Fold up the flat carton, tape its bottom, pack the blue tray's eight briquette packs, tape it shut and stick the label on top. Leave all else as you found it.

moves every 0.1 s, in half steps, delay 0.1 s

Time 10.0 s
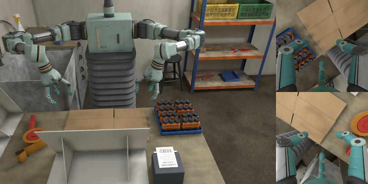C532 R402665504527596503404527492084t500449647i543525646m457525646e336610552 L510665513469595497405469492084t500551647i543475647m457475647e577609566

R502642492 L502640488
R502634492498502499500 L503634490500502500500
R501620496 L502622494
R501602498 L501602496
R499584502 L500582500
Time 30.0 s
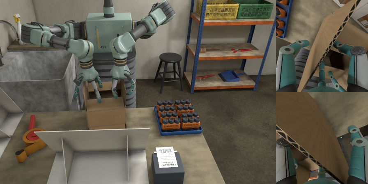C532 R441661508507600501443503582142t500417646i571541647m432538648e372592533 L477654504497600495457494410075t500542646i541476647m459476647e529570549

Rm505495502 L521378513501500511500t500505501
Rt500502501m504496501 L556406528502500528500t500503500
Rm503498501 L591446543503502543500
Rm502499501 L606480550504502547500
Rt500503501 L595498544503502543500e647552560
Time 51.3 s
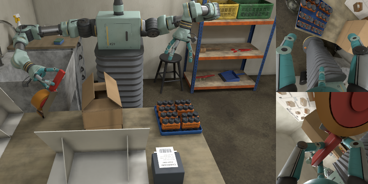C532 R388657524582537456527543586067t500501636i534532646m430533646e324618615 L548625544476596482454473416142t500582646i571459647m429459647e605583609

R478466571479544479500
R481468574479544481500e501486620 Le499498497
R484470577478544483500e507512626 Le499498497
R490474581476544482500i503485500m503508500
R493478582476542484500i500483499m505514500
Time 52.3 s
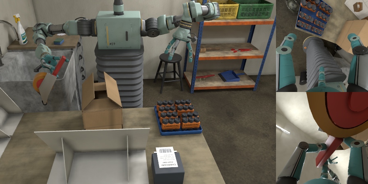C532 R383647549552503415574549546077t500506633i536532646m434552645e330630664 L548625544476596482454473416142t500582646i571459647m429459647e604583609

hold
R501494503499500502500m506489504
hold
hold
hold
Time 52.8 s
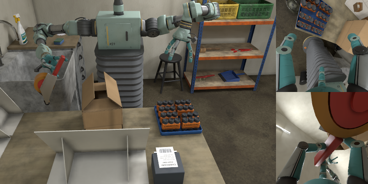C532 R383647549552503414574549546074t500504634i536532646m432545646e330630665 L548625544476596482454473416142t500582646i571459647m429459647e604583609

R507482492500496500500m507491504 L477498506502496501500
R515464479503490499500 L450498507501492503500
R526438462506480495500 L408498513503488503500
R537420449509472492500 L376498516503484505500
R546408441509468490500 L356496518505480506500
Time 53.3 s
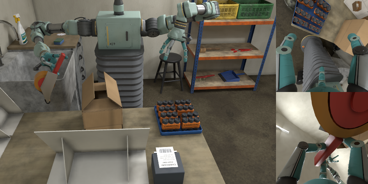C532 R385641546557504418571547552074t500505634i536532646m433546646e328626660 L539625545476596482458473413142t500582646i571459647m429459647e603581606

R551404438512466489500 L349496520505478506500e431440424
R550402440510466488500 L351496521506478508500e420440421
R550400440509466490500 L351498523506480508500e410440420
R550398440509466490500 L349496522506480508500
R551396438509466490500 L347496521504478508500
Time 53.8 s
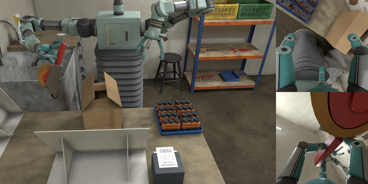C532 R395623533576504435560537571074t500505634i536532646m433546646e323611638 L509625548476595482472476407142t500582646i571459647m429459647e589569591

R549396436512466489500 L344496523504478508500
R549398436512466489500 L344498523506478508500
R549398436512466489500e528532356 L344498523506478508500e359458435
R551398436512466489500 L345496521506478508500
R553396437509466490500 L345496521504478508500
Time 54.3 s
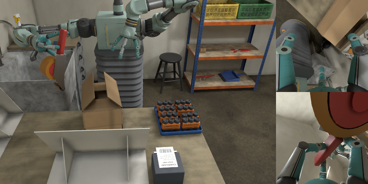C532 R406603520590502456542525587074t500505634i536532646m433546646e325617612 L476625551475595482488479403142t500582646i571459647m429459647e563558575

R555396438509466490500 L346496523504478508500
R555396438510466488500 L346496523504478508500
R554398439510466488500 L347496521506478508500
R548412448509470490500 L366498519504480508500
R540428458507476492500 L394498517505484506500
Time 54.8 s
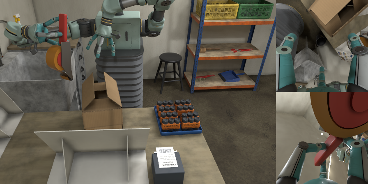C532 R416583507598497479521516597074t500505634i536532646m433546646e337615583 L444624555474595481504482402142t500582646i571459647m429459647e532553568

R527452475504484495500 L433498513501490504500
R518472491 L467496511
R508486500500498500500
L501496504
hold
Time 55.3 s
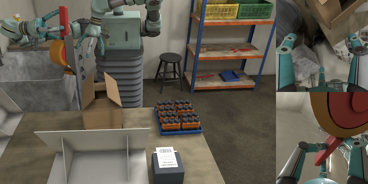C532 R420576502599495488512512598074t500505634i536532646m433546646e346610571 L433625557473594481511483402142t500582646i571459647m429459647e517553567

hold
hold
hold
R505496506 L504496501
hold
R505496506500500500500
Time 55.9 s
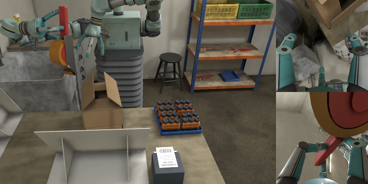C532 R420576502599495488513512598074t500505634i536532646m433546646e346610571 L433625556473594481510483402142t500582646i571459647m429459647e518553567

hold
L503498503
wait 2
B500499502
B502496511
B504491526
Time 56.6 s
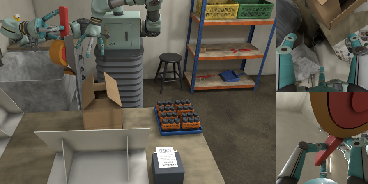C532 R420576502599495488513512599074t500505634i536532646m433546646e346610571 L433624556473594481511483402142t500582646i571459647m429459647e518553567

B507485542
B509480555
B510477565
B511475571
B512474574
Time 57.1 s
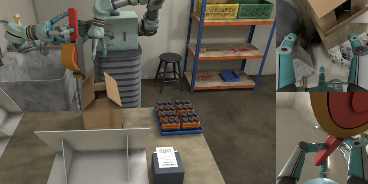C532 R435576492600495504497512599073t500505634i536532646m433546646e352611548 L439625547476594477526483405142t500582646i571459647m429459647e521553572

B512474572
B511476567
B510480558
B508484547
B505489532
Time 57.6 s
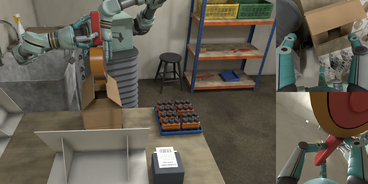C532 R461576482596495529472512595073t500505634i536532646m433546646e367610515 L452625536483594472549483414142t500582646i571459647m429459647e525553581

B502494516
hold
hold
hold
hold
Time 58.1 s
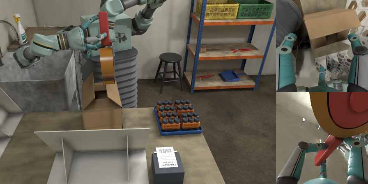C532 R468576481594495534466512593073t500505634i536532646m433546646e371610508 L455624535484594470554483417142t500582646i571459647m429459647e526552583

hold
R498506480502500501500 L500506500
R495512461503498503500 L497514503
R492524432507496504500 L496526505500502500500
R491532414509494505500 L495534503
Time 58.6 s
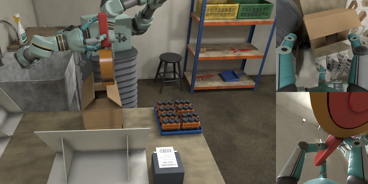C532 R468577478594495534466511594073t500505634i536532646m433546646e373610507 L455625534484594470554483417142t500582646i571459647m429459647e526553582

R492548412509496505500 L495546503
R493564429509496505500 L496556501
R495582455 L497568503
R497596482506498502500 L499574504
R498598499 L498578506
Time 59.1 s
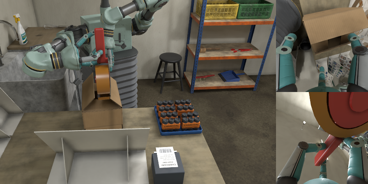C532 R466588461593496537463504593073t500505634i536532646m433547646e387610504 L454635534484594471553483417142t500582646i571459647m429459647e525557578

R499592510 L500576506
R498580514 L501574504
R499568516 L503570505
R498560518497500501500 L503568505
R500556519 L501566504
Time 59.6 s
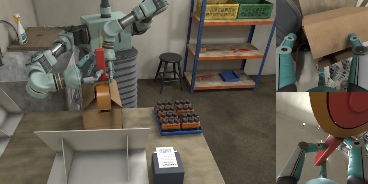C532 R465607461593495537463502593073t500505634i536532646m433547646e384620504 L454651534484594471553483417142t500582646i571459647m429458647e523565572

R500550521 L501564504m502501501
R497544524 L501560504t500498501m504502502e489536476
R496534528 L503550505t500496502m506502503e489530480
R494520532 L503536505t500495502m508502503
R494506532506504502500 Lt500494503m510502504
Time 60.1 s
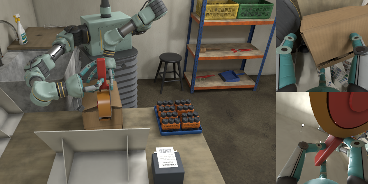C532 R465618464593496537463503593073t500505634i536532646m433547646e380627506 L453662534483594469553482417142t500586645i571459647m423458644e522571568

R496498528512506502500 Lt500494503m510501504
R495496524518508503500 Lt500493503m511501504
R497496518520508502500 L505514506t500492503
R496496511518508502500m503485504 Lm512501504
Ri488483497m501484504 Lt500492503m512502504
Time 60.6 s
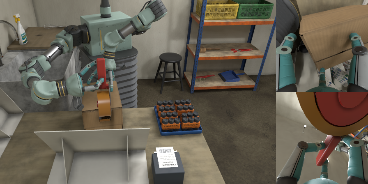C532 R464620469594494533466497594071t500503635i538526646m437552646e371630509 L453664534482593468553482417142t500585646i571459647m425459645e522571567

Rt500519481m500483504 Lt500491503m513502504
Ri489483497m499484504 Lm514502505
Rm498484504 Lt500490503
Ri489482496 Lm515503505
Lt500490503
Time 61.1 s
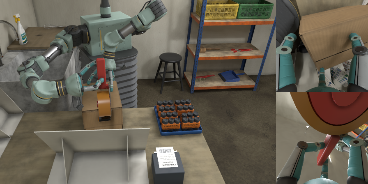C532 R463620469595493531469494595070t500502635i538524646m437553646e369631510 L453664533482593468553481417142t500584646i571459647m426458645e522571567

Lm516504505
R498494508510502503500 Lt500489503
R495494509514504502500 Lt500489504m516504506
R493494510518506503500 Lt500488504m517505506
R492492512518506503500
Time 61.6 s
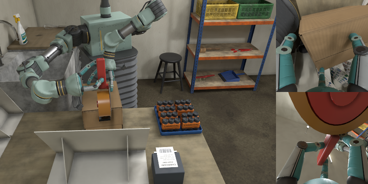C532 R463619469595493530470492595069t500501636i538523646m437553646e368631511 L453664533482593468553482417142t500584645i571459647m427457645e522571567

R492486519511504504500 Lm518506506
R494478525504502501500 Lt500488505
R496472534496500499500 Lt500487505
R495466542490498499500 Lm519507506
R495462549486498498500 Lt500487504
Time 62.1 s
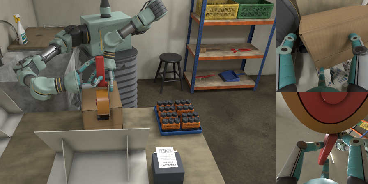C532 R461617471596492526473491596068t500500637i539520646m440555646e363630513 L453663533482593468553481417142t500583646i571459647m427458646e522571567

R492462552484498497500 Lm519507506
R494464555480496498500 Lt500486504
R494468555478494497500e478482510 Lm520508506
R494472553475492499500
R495478551473490498500
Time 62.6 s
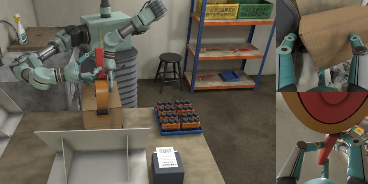C532 R460611480596495528472508596068t500500637i539521646m440555647e358628516 L453663533482593468553481417142t500583646i571459647m428458646e522571567

R495482549473488500500 Lt500486504m520508506
R498488547471488499500
R497494549471490499500 Lm521508506
R497496551469494499500 Lm521509506
R498500547473496498500 Lt500485505
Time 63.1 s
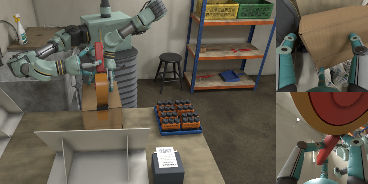C532 R459608490593500536466529589069t500501635i538524646m436551647e355625517 L453663533482593468553481417142t500583646i571459647m428458646e522571567

R498502539480498498500
R499502525488498498500 Lm521509506
R500500513i490479496
Rm502487504 Lm521509506
Rm503488504
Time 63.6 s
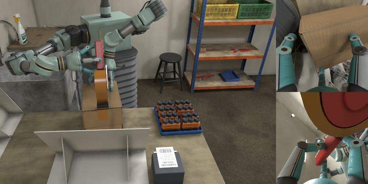C532 R458609497593504537465542584071t500503634i537527646m434549647e352625519 L453663534482593468553482417142t500583647i571459647m428459646e522571567

Lt500485504
R501498503m504487504
Lm522509506
Lt500485504
hold
Lm522510506
Lt500485504
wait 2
R500502515498500499500
R496504528492498500500
R489510549485496500500 Lm522510507
R486514567482494498500 Lt500485505
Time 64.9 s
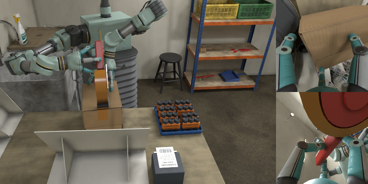C532 R458610499593505538464544582071t500503634i537527646m434550647e351625519 L453663533482593468553482417142t500582646i571459647m429459646e522571567

R483514576482496498500
R484512579482496498500
R486510573487498500500 L506512508
R489508563492498500500 L505506510t500485504
R492504546496498501500 L508488513m522509506
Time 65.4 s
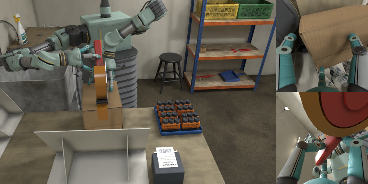C532 R454613513592508539463555575071t500503634i537527646m434550647e343624526 L453663534482593468553482417142t500581647i571459647m429459647e522571567

R497500529498498499500 L514472517508504496500
R500498515 L524462522506516495500t500490503m518507504
R501498509 L537462524506532495500t500498501m510503502
L551470526504554495500t500510497m494497498
L559482525505570497500t500513496m483493495
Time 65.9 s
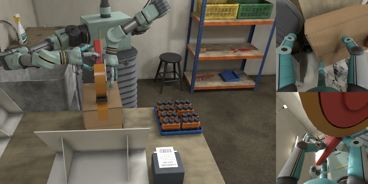C532 R454613517592509539463557573071t500503634i537527646m434550647e340623528 L457658537481594473544483412125t500569651i571459647m449468652e526568571

L560492515505582497500t500511496m482492495
L558500501503586497500
L552506489502588494500m494497498
L546508481501586496500
L538512480501576496500
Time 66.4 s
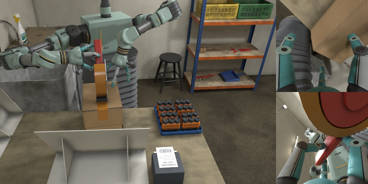C532 R454613518591509539463557573071t500503634i537527646m434550647e340623529 L469657538473596489489485402142t500582646i571459647m430459647e542574575

L531518482501564496500
R501498504 L520526489499542497500
R501498509 L512532495
R497498522 L506530502
R494498538500500500500 L503520503500504500500
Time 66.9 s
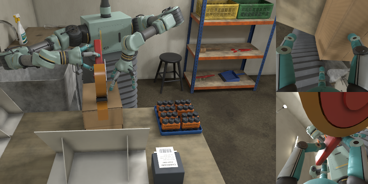C532 R454613518591509539463557573071t500503634i537527646m434550647e340623529 L474662535472596499456486411142t500582646i571459647m429459647e545581573

R492500554 L503514503
R492500560497500501500 Lt500498501
R492500554 Lt500497502
R493500544 Lt500496502
R496500528502500501500 Lt500495503
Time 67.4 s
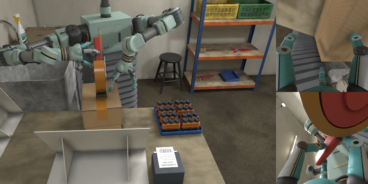C532 R452614528592510539463558573071t500503634i537527646m434550647e335621533 L474663535471596497454484413142t500585645i571459647m429459647e546583573

hold
Lt500494502
Lt500494502
R501498503
Lt500494502
hold
R502498501 L503508503506496495500t500493503 B499501499
R503498497 L504508501 B498502499
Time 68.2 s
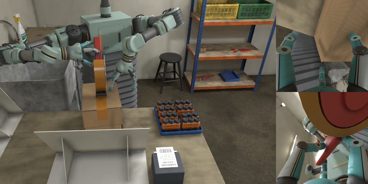C532 R451614530592509539463558573071t500503634i537527646m434550647e334620535 L473663535471596497454483413142t500584646i571459647m429459647e546583573

R504498495502498501500 L504508499 B498503498
R504498493 L503508497508496496500 B497503497
R503498490 L504508493t500492503 B496504496
R502498488502498501500 L505508491508496496500 B495505495
R502498486 L504510489508496496500 B495506494
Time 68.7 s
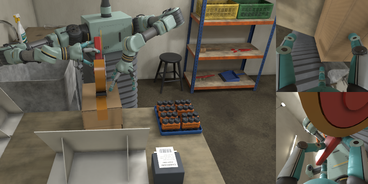C532 R451614531592509539463558573071t500503634i537527646m435550647e335620537 L474663535471596497455483413142t500583646i571459647m429459647e546583574

R505498483502496501500 L504510489508494496500t500491503 B494507494
R507498479 L504510487 B493508493
R507498477502496501500 L505510485506494495500 B493509492
R506498475502496501500 L507508483 B492509492
R506498473502494501500 L506508481508494496500t500490503 B492510491
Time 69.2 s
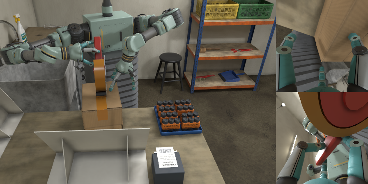C532 R451614531592509539463558573071t500503634i537527646m435550647e337622541 L474663535471596497455483412142t500584646i571459647m429459647e546584575

R507498471 L507508479508494496500t500490503 B491510491
R508498469502494501500 L507508479508494496500t500489503 B491511490
R508498469 L507510477505494497500 B490511490
R508498467502494501500 L508510475505494497500 B489512489
R508498467502494501500 L508508475505494497500t500488504 B489513489
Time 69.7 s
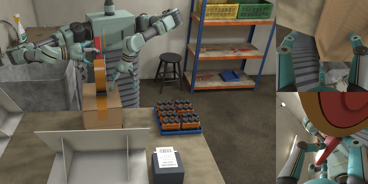C532 R451614531592509539463558573071t500503634i537527646m435550647e341625547 L474663535471596497455483412142t500584646i571459647m429459647e545585577

R509496465502494501500e533504468 L508508475508492496500 B489513488
R511496466502494501500 L508508475508492496500 B489513488
R509498463502494501500 L508508473t500487504 B489513488
R507498463502494501500 L506508473506494495500 B489513488
R508498461502494501500 L508508473506494495500t500487505 B488513488
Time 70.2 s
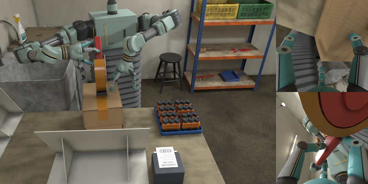C532 R452614531592509539463558573071t500503634i537527646m435550647e347626554 L474663535471596497455483412142t500584646i571459647m429459647e544587580

R510498461501494503500 L506508473508492496500t500486505 B488514488
R509498463501494503500 L508508473507492498500 B488514488
R511496464501494503500 L508510473507494498500 B489513488
R509498463502494501500 L508510473505494497500 B489513488
R508498461502494501500 L506510475506494495500t500486505 B489513488
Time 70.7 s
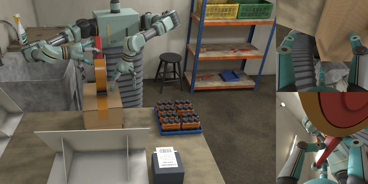C532 R452614532592510539463558573071t500503634i537527646m435550647e354627561 L474663536471596497455483412142t500583646i571459647m429459647e543589583

R507498463502494501500 L506510475506494495500t500486504 B489513488
R509498465502494501500 L507510477508494496500 B489512489
R509498465502494501500 L507510477508494496500t500485504 B490512489
R508498467 L507510479508494496500 B490511490
R509498469502496501500 L507510479508494496500 B491511490
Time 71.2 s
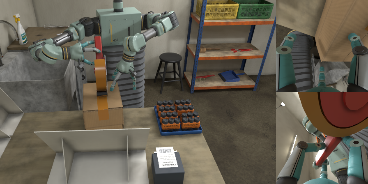C532 R452614532591509539463558573071t500503634i537527646m435550647e362627566 L475663535471596496455483412142t500583646i571459647m429459647e541590586

R509498471502496501500 L506510481 B491511491
R506498473502496501500 L507510483508494496500 B491510491
R508498473501496503500 L507510485 B492509492
R505498476501496503500 L506510487 B493508492
R507498477502496501500 L504510489506496495500 B494508493
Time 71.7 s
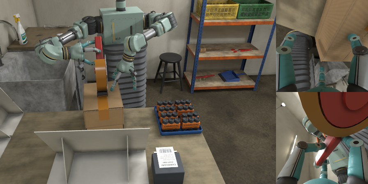C532 R452614532592509539463558573071t500503634i537527646m435550647e370626571 L475663535471596496455483412142t500582646i571459647m429459647e540592588

R506498481502496501500 L505510489 B494507494
R505498483 L504510493507496498500 B495506495
R504498487 L506510494 B495505495
R504498489502498501500 L503510497t500487504 B496504496
R505498491 L503510499506498495500 B497504497
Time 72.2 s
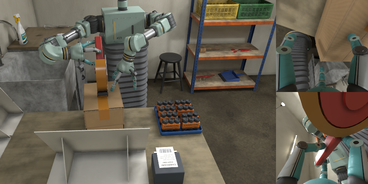C532 R453614531591509540463557573071t500503634i537527646m435550647e376624573 L475663535471596496455483412142t500581647i571459647m429459647e539593590

R504498493 L502510501t500488504 B498503498
B498502498
L505512506508498496500t500489504
hold
Lt500490503
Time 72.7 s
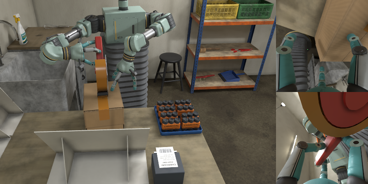C532 R453614531591509539463557573071t500503634i537527646m435550647e378623574 L475663535471596496455483412142t500581647i571459647m429459647e538594590

hold
Lt500491503
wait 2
R502496507 L501502503503500499500t500492503
R500496513 L501506504505500497500
R497496530 L501508504t500493502
R493496548500500500500 L501510509508500496500
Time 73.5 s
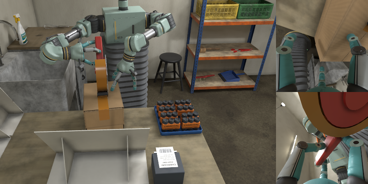C532 R453614531591509539463557573071t500503634i537527646m435550647e378623574 L475663535470595496455482412142t500580648i571459647m429459647e538594590

R491498562 Lt500495501
R489498568 Lt500495501
R491498570500500500500 L502510507t500495502
R490500572 Lt500495502
R490500572497500501500
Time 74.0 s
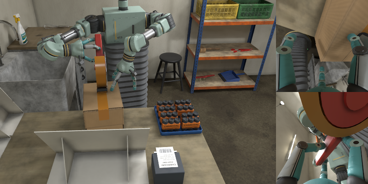C532 R451614542592509539463558573071t500503634i537527646m435550647e368626581 L475663535471596496455483412142t500581647i571459647m429459647e538594590

R488500572
R488500572
R488500572500500500500
R491500570 Lt500495502
R491500568498500499500
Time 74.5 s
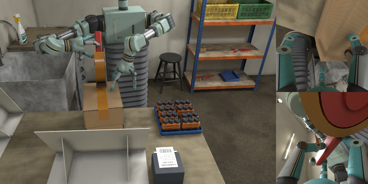C532 R448614556592510539463559572071t500503634i537527646m435550647e357628591 L475663535471595496455483412142t500582647i571459647m429459647e538594590

R491500562
R490502558498498499500
R492504552492498498500
R493508548484498497500
R495516551474500496500
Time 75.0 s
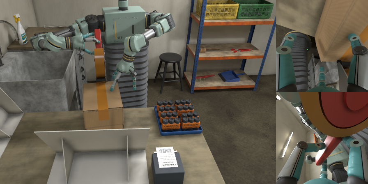C532 R446615569592510539464561570071t500503634i537527646m435550647e349627599 L475663535471596497455483412142t500582647i571459647m429459647e538594590

R494524555464500493500
R491544564452500491500
R489562576442498490500
R486576586435498488500
R487584590431498487500
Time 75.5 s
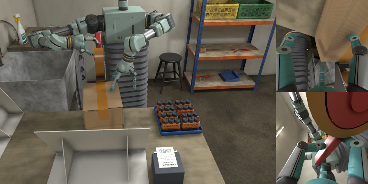C532 R444622580592515535467579552072t500503634i536529646m433547647e342625610 L475663535470595496455483413142t500582647i571459647m429459647e538594590

R486594586428500488500
R488602578426500488500
R490610566428498488500
R492612554430498489500
R494604540438498491500
